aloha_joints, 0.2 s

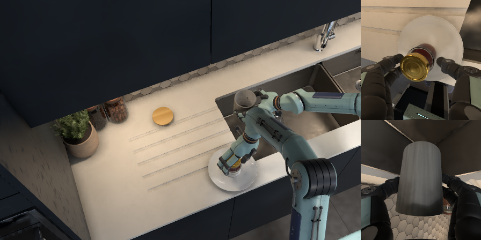R joints 7 60 22 79 -34 7 -110, 853 -6 929, 60 50 -63, -65 76 -1, 85, tips 0 -56 176, 15 54 178, -15 51 178. L joints -47 49 -45 94 -24 68 95, 590 172 982, -5 31 -95, 17 -93 -31, 78, tips 0 50 176, 15 -51 178, -15 -49 178. Torso joints 518. Camera 20 539 2460, 49 -14 -86, -37 -93 -6
[-0.823, 0.849, -0.789, 1.642, -0.424, 1.195, 1.664, 0.51, 0.000, 0.050, 0.176, 0.015, -0.051, 0.178, -0.015, -0.049, 0.178, 0.122, 1.041, 0.388, 1.381, -0.590, 0.125, -1.925, 0.56, 0.000, -0.056, 0.176, 0.015, 0.054, 0.178, -0.015, 0.051, 0.178, 0.518]

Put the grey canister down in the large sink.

[-0.869, 0.804, -0.809, 1.670, -0.448, 1.230, 1.663, 0.62, 0.000, 0.059, 0.176, 0.015, -0.058, 0.178, -0.015, -0.058, 0.178, 0.129, 1.086, 0.371, 1.379, -0.594, 0.071, -1.912, 0.46, 0.000, -0.023, 0.171, 0.015, 0.026, 0.174, -0.015, 0.025, 0.174, 0.518]
